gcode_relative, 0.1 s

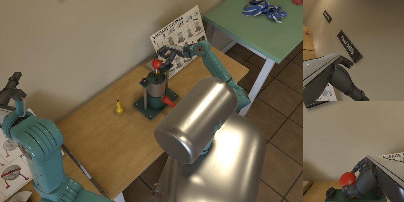R 369 -503 1089, 50 63 -59, 79 -61 1, 29, tips 18 15 124, 17 72 126, 7 45 63. L 540 133 1561, 64 -76 -11, -75 -65 14, 96, tips 15 12 123, 21 -106 124, 4 -106 125. Base. Camera 44 336 2048, 23 -52 -82, -92 -40 0

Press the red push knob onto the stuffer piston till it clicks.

T1 G91 G1 X-0.1 Y0.0 Z-1.5 A0.0 B0.0 C0.0 S14.2
T1 M100 (thumb) -0.3 -1.6 1.0
